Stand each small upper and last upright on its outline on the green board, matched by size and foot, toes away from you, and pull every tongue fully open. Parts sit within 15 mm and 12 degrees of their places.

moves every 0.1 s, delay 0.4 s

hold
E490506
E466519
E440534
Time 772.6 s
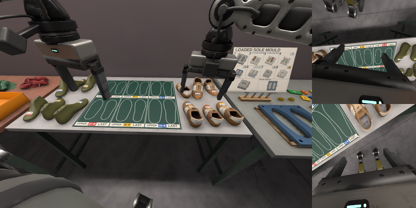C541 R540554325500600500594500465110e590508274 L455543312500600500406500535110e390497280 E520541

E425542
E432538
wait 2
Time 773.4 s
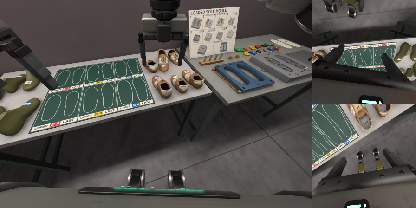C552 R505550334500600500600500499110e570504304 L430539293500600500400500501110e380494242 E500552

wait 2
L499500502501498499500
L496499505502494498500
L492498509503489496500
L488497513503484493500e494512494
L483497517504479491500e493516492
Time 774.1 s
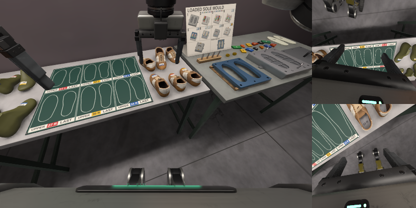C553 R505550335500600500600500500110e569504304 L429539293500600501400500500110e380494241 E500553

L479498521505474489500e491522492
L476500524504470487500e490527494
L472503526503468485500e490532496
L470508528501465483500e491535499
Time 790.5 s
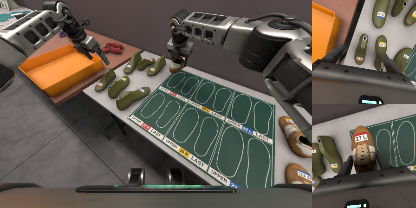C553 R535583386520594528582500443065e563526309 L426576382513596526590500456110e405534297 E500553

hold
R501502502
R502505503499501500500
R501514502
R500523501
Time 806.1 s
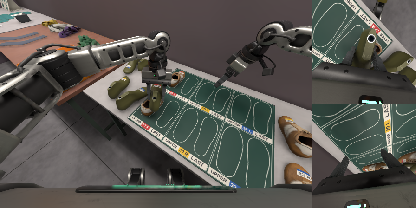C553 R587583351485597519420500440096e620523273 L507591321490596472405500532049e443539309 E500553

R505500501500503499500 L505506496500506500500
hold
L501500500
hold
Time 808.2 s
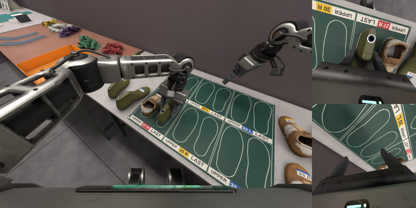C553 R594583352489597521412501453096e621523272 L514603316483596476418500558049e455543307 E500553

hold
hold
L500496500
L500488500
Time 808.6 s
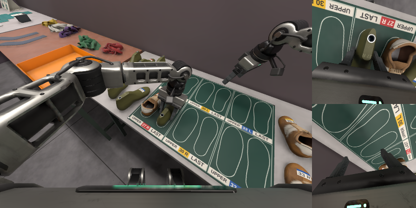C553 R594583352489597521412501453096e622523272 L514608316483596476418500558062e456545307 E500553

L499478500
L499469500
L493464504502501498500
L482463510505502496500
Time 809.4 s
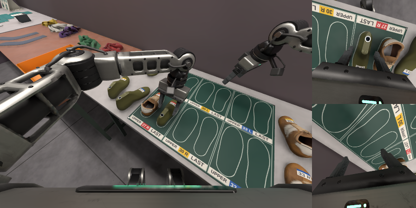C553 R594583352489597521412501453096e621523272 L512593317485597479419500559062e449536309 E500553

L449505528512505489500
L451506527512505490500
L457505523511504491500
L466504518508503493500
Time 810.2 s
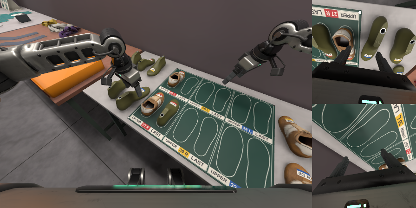C553 R594583352489597521412501453096e622523272 L472587339513598514428500569074e401536294 E500553

hold
hold
hold
L501510500500499500500
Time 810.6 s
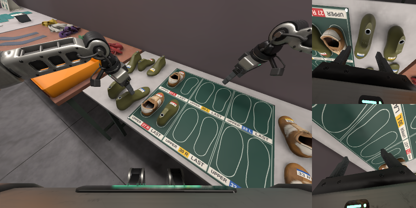C553 R594583352489597521412501453096e622523272 L468588342517597517429500570074e398536292 E500553

L502521500500498500500
L502529500
L501533500
L500531500
L499526499
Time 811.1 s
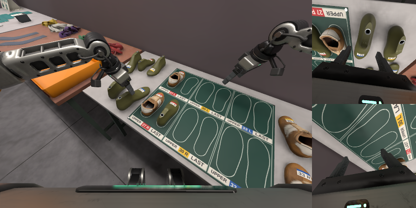C553 R594583352489597521412501453096e621523272 L468591342517597517428500569074e399538292 E500553

L500517499
L500510500501500500460
L500504500501500500460
L500501500500500500460
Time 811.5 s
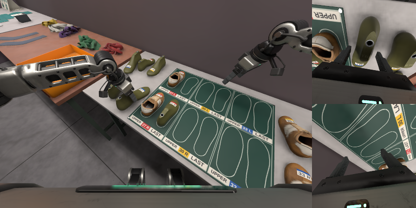C553 R594583352489597521412501453096e621523272 L468606341517597517428500569074e400544292 E500553

L500501500499500500490
L500500500500500500490
L500496500500499500490
L501489502499497500500
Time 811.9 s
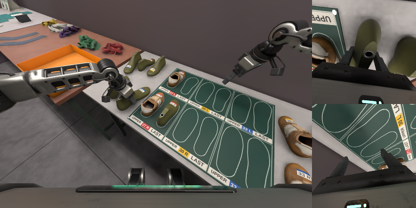C553 R594583352489597521412501453096e621523272 L468608342517597518428500569057e400545292 E500553

L507479510500491500500
R500500500 L513472517501484500500
L520466526500474500500
L524464533500466500500
L527466536501463500500
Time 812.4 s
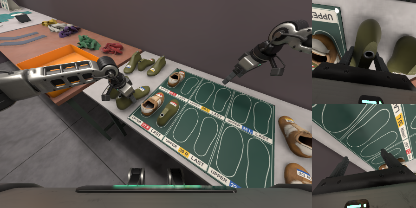C553 R594583352489597521412501453096e622523272 L469604343515597519423500564057e401543293 E500553

L527470536501463500500
L526477534501464500500
L524484532501466500500
L519492526501472500500
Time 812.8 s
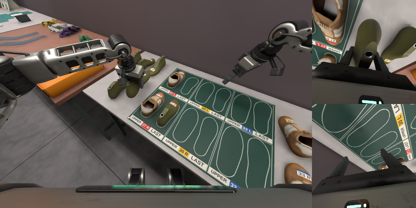C553 R594583352489597521412501453096e621523272 L479590357505597523402500521057e417538303 E500553

L514497519501479500500
L508500511501488500500
L504499506501495500500
L501499503501498500500
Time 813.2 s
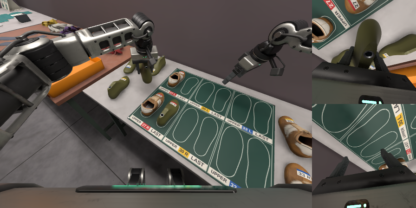C553 R594583352489597521412501453096e621523272 L490582370493597522404499471057e440533309 E500553

hold
hold
hold
B500500495
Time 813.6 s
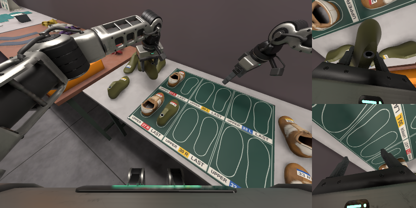C553 R594583352489597521412501453096e621523272 L492582374490597522409500459057e448532310 E500553

B500500487
B500500477
R501500499 L501499499 B501500468
B502500460
L501499500 B502500452
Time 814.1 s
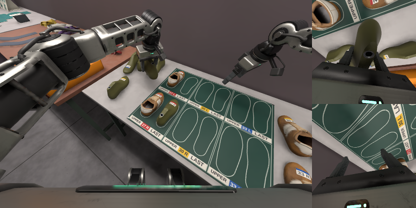C553 R594583352489597521412501453096e621523273 L492583374490597522409500460057e447532309 E500553

L501499500 B502500445
R501500499 B502500439
L501499500 B502500433
B503500428
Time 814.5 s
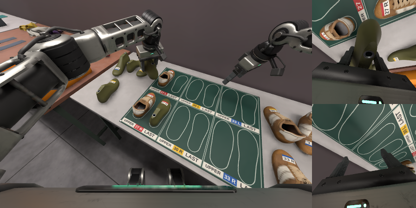C553 R594583352489597521412501453096e622523271 L493583373490597522409500460057e448532309 E500553

B503500425
R501500500500501500500 B503499422
B503499421
B503500421
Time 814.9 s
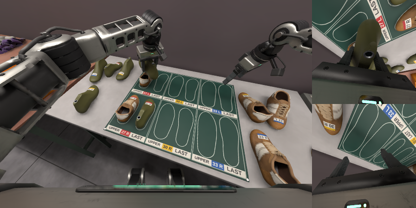C553 R595583352489597521412501453096e622524271 L493583373490597522408500460057e448532310 E500553

B502500421
R499499499 B502500423
B503500426
B503500431
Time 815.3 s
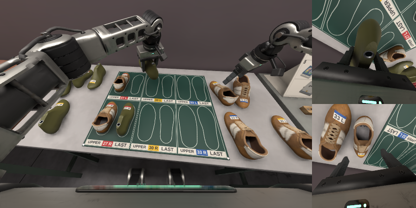C553 R595583352489597521411501454096e622524271 L493583373490597522408499460057e448532309 E500553

L500499500 B503500436
B502500441
B502500448
R499500500 B501500456
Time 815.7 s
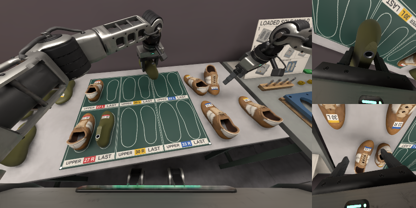C553 R595583352489597521411501454096e621523274 L493583373490597522409500460057e446532308 E500553

R499500501 L499499500 B501500464
R499500501500499500500 B501500472
L499499500 B501500482
L499499500 B500500491
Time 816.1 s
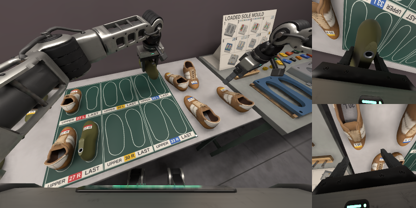C553 R595583352489597522411501454096e622524271 L493583373490597522409500460057e448532310 E500553

R499500500 L498499500
hold
hold
R500500500
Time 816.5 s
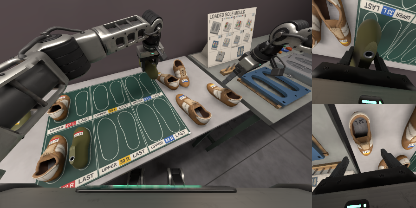C553 R594583352489597521412500453096e622524271 L493583373490597522409500460057e448532310 E500553

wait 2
L496501500500499500500
L493504500
L495513500
L499522500
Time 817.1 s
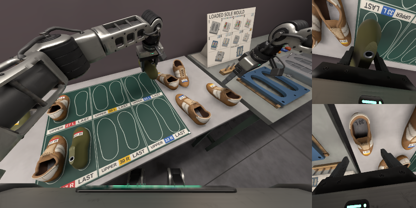C553 R594583352489597521412500453096e622524272 L492583373490597522408500460057e448532310 E500553

L500533500
L500539499
L500538499
L500531500
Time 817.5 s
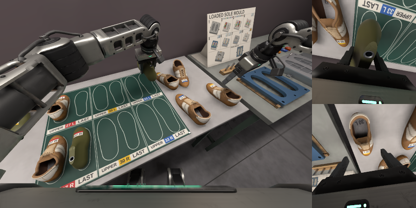C553 R594583352489597521412501453096e622524272 L490589374490597522409500459057e446535309 E500553

L500521500
L500511500500500500513
L501504500
hold
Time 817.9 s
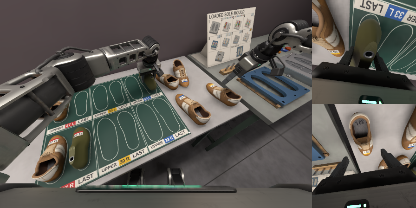C553 R594583352489597521412501453096e622524271 L490606373490597522409500459057e448543308 E500553

hold
hold
hold
L499489500
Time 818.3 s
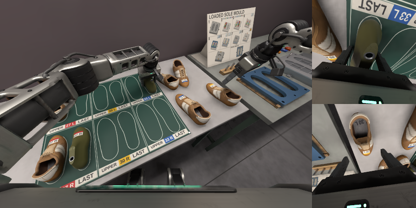C553 R594583352489597521412501453096e622524272 L491608374490597522409500459070e449544308 E500553

L499477500
L500466500
L500460499500499499500
L495464497500497499500
L488473494499494500504
L473486488497486499500
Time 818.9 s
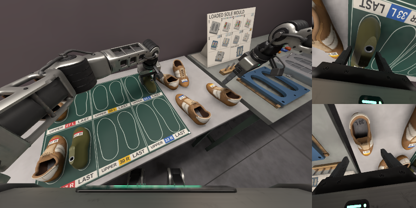C553 R594583352489597521412501453096e622524272 L490601374490597522409500459070e447540309 E500553

L459496480496479497500
L448502474495474496500
L444502472495471496500e448510485
L443501472495469496500
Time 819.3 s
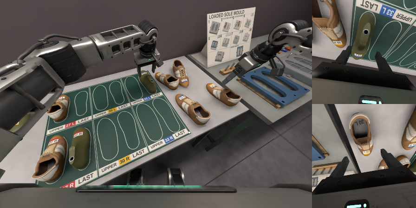C553 R594583352489597521412500453096e621524272 L484587371489597519414500448074e439534309 E500553

L442501472496469495500
L442501472497470494500
L443501472497470494500
L444502472498469494500
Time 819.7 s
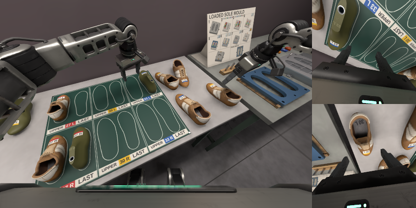C553 R594583352489597521412500453096e622524272 L463587360489599509439501421074e416538303 E500553

L444501473499469494500
L444500474499470494500
L444501474500470494500
L444501474501470494500
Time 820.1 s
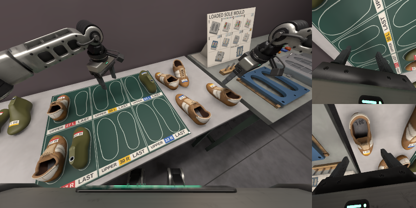C553 R594583352489597521412500453096e622524272 L438587348496600501481501402074e394539288 E500553

L444500475502470494500
L443500475503470495500
L443501475503470495500
L443500476504471496500
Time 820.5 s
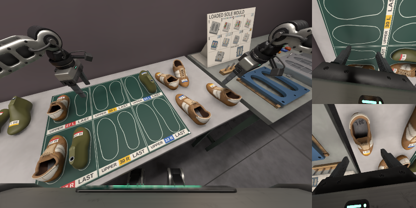C553 R594583352489597521412500453096e622524272 L413588336505600502528500404074e379537267 E500553

L442500476504470496500
L442500476505470496500
L442501476505470497500
L441500476505470498500
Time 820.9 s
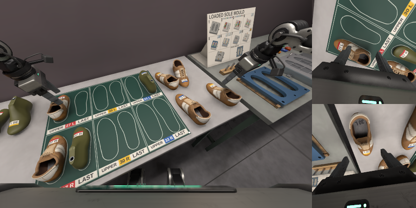C553 R594583352489597521412500453096e622524272 L387588325511599510568500427074e372531246 E500553

L441500475506470499500e502490474
L441500475506470500500e502494480
L440500476506470500500
L440500475506470501500
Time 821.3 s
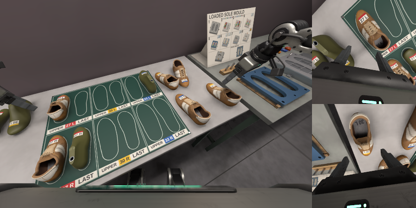C553 R594583352489597521412500453096e622524272 L358588313508597524596499471074e371523231 E500553

L440500474506470502500
L441499475506471503500
L445500477505474503500
L456500481504479502500
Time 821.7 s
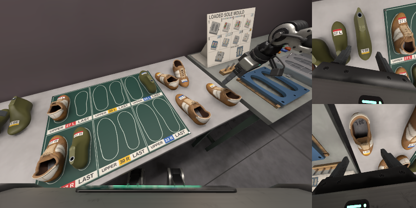C553 R594583352489597521412500453096e622524272 L335588304497594533599499512074e372521225 E500553

L467500486502484502500
L480500492501490502500
L491500497501495501500
L497500498500498501500
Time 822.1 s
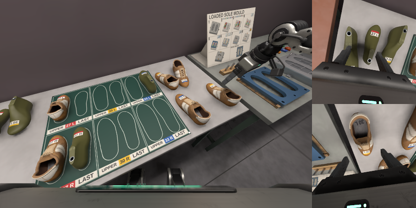C553 R594584352489597521412500453096e622524272 L310588293479591536586499551074e372521226 E500553

hold
hold
hold
L502502500500502500500
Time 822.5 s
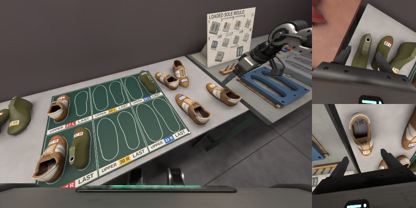C553 R594584352489597521412501453096e622524272 L302588290473590534578499563074e372522227 E500553

L504505500500504500500
L504511501500504500500
L504518501500504500500
L502527500
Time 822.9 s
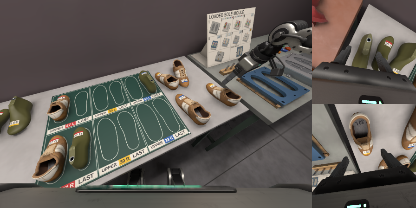C553 R594584352489597521412501453096e622524272 L302588290473590534579500562074e372522227 E500553

L501532500
L500531500
L500526500
L500517500
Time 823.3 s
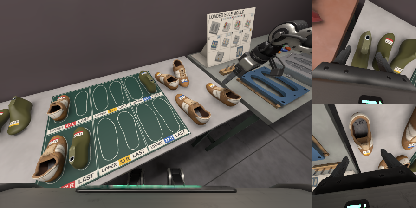C553 R594584352489597521412500453096e622524272 L304594290475590536582500558074e372524228 E500553

L500510500
hold
hold
hold
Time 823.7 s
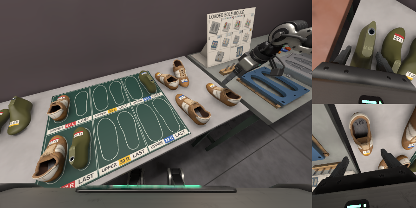C553 R594583352489597521412501453096e622524272 L304607290475590536582500558074e371527233 E500553

L500500500500500500460
L500500500500500500460
L500500500500500500460
L500500500500501500490
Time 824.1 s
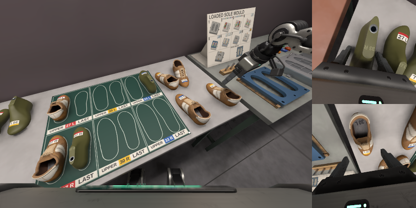C553 R594584352489597521412501453096e622524272 L304609290475590536582500558074e371528234 E500553

L500500500500500500490
L500500500500500500490
hold
hold
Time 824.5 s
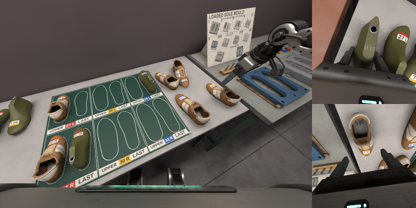C553 R594584352489597521412501453096e622524272 L304609290475590536582500558057e371528234 E500553

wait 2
L500492500
L501483500
L501471500
L503462500500501500500e502491481
L515459502500507500500
L530462505501513500500
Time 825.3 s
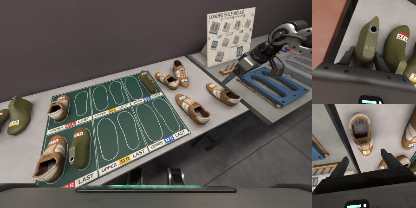C553 R594583352489597521412501453096e622524271 L304607290475590536582500557057e372526232 E500553

L546471508501520500500
L559481510500525499500
L566492511500528499500e507494477
L567500510500529499500
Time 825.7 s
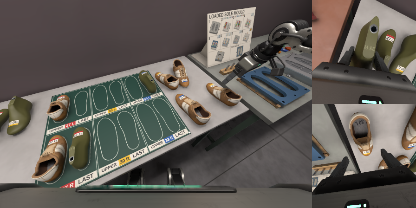C553 R594583352489597521412501453096e622523272 L309591291477590537586501551057e373520222 E500553

L567504510500529499500
L568504510500529499500
L569504510500530499500
L568504509500530499500e499504501
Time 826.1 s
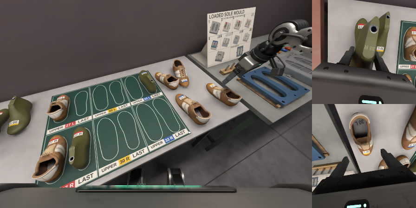C553 R594583352489597521412501453096e622524272 L334584295493590543599501515057e376516211 E500553

L568504508500529499500e497507506
L567504508500529499500
L567504508500529499500
L567504508500529499500
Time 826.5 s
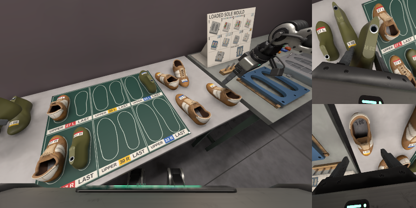C553 R594583352489597521412501453096e622524272 L367586299514590541594501466057e377516209 E500553

L566504507500529500500
L565504506500529500500
L565504506500528499500
L564504506500528499500
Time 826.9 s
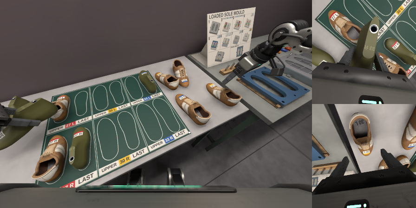C553 R594583352489597521412501453096e622524272 L393588302529590532574500433057e374519217 E500553

L564503507500528500500
L564503506500528500500
L563503506500529500500e513526563
L562503507500529500500e521522566
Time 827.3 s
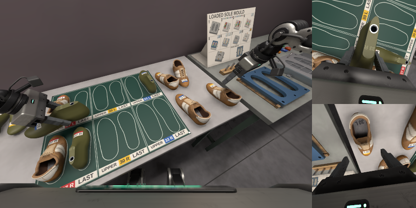C553 R594583352489597521412501453096e622524272 L422591305541590517538500407057e371526234 E500553

L562503507500528499500e530520566
L562503506500528499500e539519564
L562502505500528500500e547516561
L562501506501528500500e554512556
